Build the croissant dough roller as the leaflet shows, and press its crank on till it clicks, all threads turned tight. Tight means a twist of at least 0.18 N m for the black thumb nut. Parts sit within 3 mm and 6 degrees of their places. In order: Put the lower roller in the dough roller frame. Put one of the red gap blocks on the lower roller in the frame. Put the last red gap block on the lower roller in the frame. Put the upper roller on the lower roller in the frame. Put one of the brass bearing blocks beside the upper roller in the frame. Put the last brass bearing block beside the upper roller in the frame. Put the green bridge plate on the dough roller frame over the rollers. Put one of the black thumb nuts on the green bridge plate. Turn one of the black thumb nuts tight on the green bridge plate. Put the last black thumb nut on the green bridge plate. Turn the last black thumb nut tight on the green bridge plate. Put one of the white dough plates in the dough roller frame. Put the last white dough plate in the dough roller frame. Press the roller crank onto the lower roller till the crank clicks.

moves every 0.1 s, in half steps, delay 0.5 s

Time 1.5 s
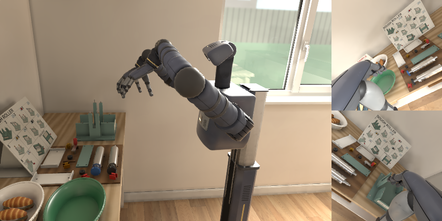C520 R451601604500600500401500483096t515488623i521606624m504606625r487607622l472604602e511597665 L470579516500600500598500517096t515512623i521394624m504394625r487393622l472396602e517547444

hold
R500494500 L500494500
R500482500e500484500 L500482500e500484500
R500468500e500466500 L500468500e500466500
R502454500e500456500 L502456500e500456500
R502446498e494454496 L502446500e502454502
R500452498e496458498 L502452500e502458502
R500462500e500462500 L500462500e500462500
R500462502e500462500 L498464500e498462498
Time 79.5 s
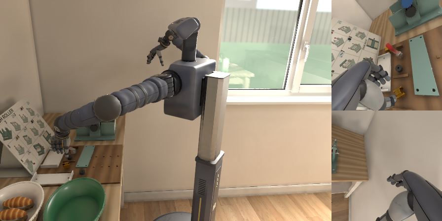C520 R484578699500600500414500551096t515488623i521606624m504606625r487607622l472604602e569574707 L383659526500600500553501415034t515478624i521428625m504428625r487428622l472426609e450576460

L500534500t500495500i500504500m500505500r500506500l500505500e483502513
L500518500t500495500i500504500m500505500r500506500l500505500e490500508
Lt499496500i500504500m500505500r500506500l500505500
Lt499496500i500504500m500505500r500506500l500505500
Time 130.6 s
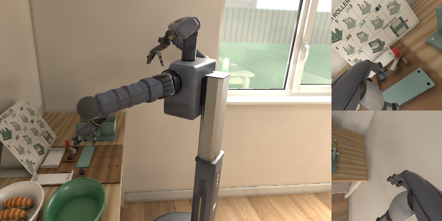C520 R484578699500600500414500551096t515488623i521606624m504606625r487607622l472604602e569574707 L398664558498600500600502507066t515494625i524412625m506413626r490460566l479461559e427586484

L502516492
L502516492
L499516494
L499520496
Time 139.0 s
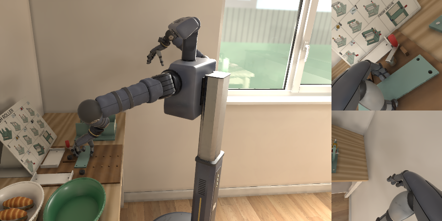C520 R484578699500600500414500551096t515488623i521606624m504606625r487607622l472604602e569574707 L397677554501600500600499508052t515486625i523419625m506419625r491460561l479460555e427589485

hold
hold
Lr500498499l500499499
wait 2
L502500500
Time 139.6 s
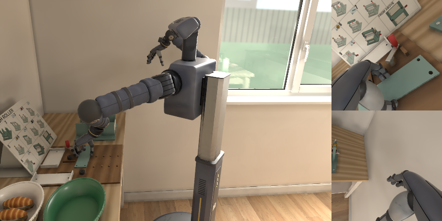C520 R484578699500600500414500551096t515488623i521606624m504606625r487607622l472604602e569574707 L396677554501600500600499508052t515487624i523420625m506420625r490459557l478459551e427589485

L502498500
L502494500
L502490500
L502488498t502475495
L500488498t502474494i499516497m500514497
hold
L500494500
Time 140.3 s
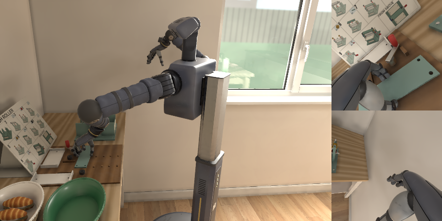C520 R484578699500600500414500551096t515488623i521606624m504606625r487607622l472604602e569574707 L397676554502600500600498507052t515487624i523420625m506420625r490458556l478458551e427589485

Lt503473494i499513498m499512498
L500496500
L500494500
L502488500501498496500
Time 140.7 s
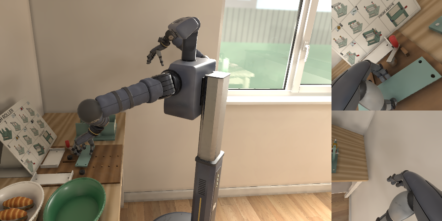C520 R484578699500600500414500551096t515488623i521606624m504606625r487607622l472604602e569574707 L397674554502600500600498507044t514484624i524425625m507424624r490458556l478458551e428588484

L506482499501496494500
L515484495501496494500
L528492492501496494500
L536498487501496494500t504472493
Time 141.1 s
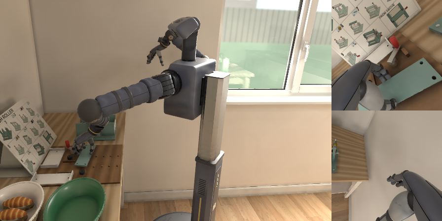C520 R484578699500600500414500551096t515488623i521606624m504606625r487607622l472604602e569574707 L397674554502600500600498507044t514485624i524426626m507425625r490458556l478458551e428588484

L538500486499498494500
L538500488499498494500
L538500488501496494500
L538500486t504473494i498513497m499512496
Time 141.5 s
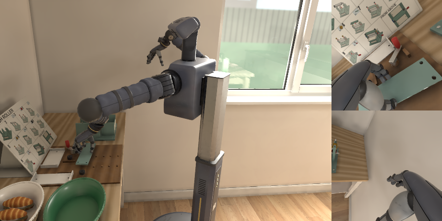C520 R484578699500600500414500551096t515488623i521606624m504606625r487607622l472604602e569574707 L399671553506600501599494510044t514485624i524426626m506425625r490458556l478458551e429587482

L536502487501498496500
L529506490499498496500
L520510492499498496500
L513514499
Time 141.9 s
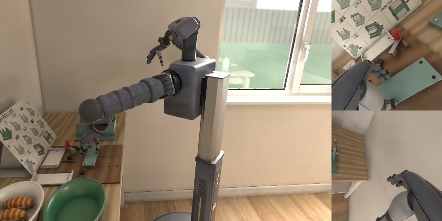C520 R484578699500600500414500551096t515488623i521606624m504606625r487607622l472604602e569574707 L408671550510599501599490512044t515485624i524425626m506425625r490458556l478458551e431587479

L508514502e494502507
L504508501e495498505
hold
Lt502472494m500510498
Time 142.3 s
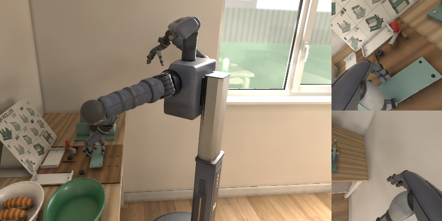C520 R484578699500600500414500551096t515488623i521606624m504606625r487607622l472604602e569574707 L415673548513599501598487514044t516485625i524426625m506426625r490458556l478458551e433587477

hold
L500502498500500500500t501479496i499509498m500507498
Lt500493499i500503499m500503499
L500504500t500501500i500499500m500499500
